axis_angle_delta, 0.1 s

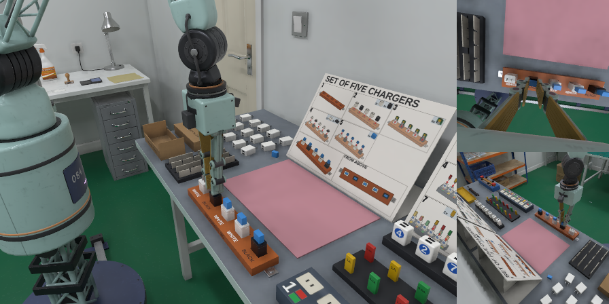R 556 -168 81, 0 1 -100, 42 -91 -1, 21. Base. Camera 573 -895 536, 3 89 -45, 100 -6 -5

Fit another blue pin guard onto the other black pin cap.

position: 0.0 0.0 -0.2; gripper: 3.2
base: 0.0 0.0 0.0
